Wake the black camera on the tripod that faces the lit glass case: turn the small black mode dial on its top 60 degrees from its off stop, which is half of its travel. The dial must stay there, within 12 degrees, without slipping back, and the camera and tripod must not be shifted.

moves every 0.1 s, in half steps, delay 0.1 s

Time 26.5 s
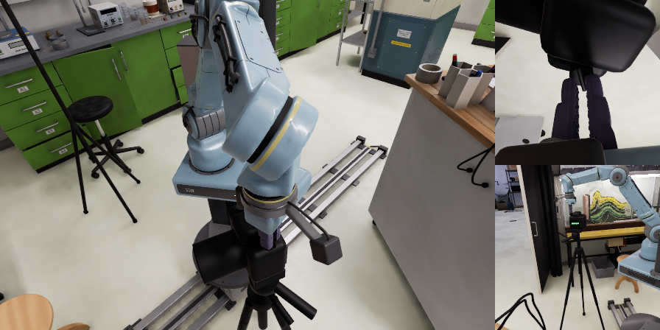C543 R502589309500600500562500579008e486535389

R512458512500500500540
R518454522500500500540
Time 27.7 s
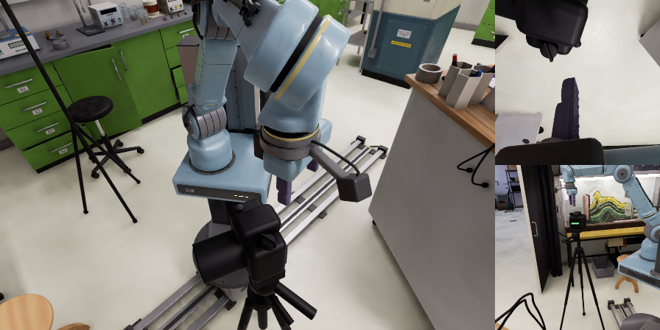C543 R508575317500600500562500579072e486532395

hold
hold
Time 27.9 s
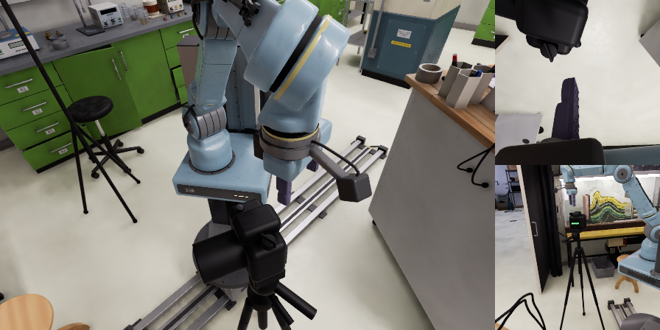C543 R508575317500600500562500579072e486532395

hold
hold
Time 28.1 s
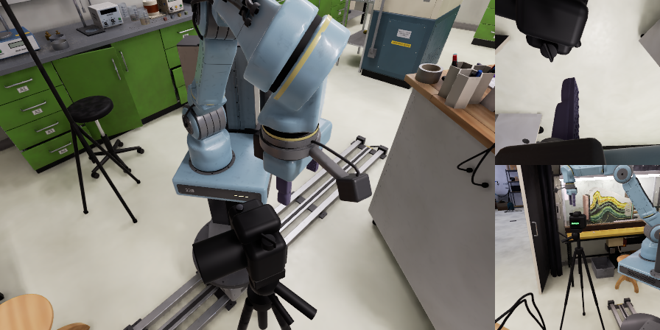C543 R508575317500600500562500579072e486532395

hold
